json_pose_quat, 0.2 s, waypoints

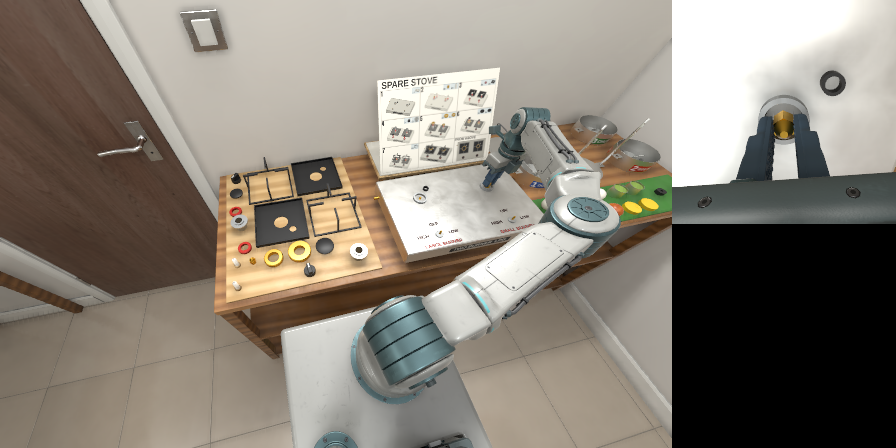R 484 -516 97, 1 -1 -100, 16 -99 1, 15. Base. Head -14 54. Camera -6 132 728, 57 -14 -81, -24 -97 0
{"arm": {"position": [0.484, -0.516, 0.097], "rotation": [0.004, 0.997, 0.078, 0.004], "gripper": 0.015}, "base": [0.000, 0.000, 0.000], "head": [-0.237, 0.948]}

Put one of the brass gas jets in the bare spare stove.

{"arm": {"position": [0.483, -0.515, 0.096], "rotation": [0.000, 0.987, -0.161, 0.004], "gripper": 0.000}}
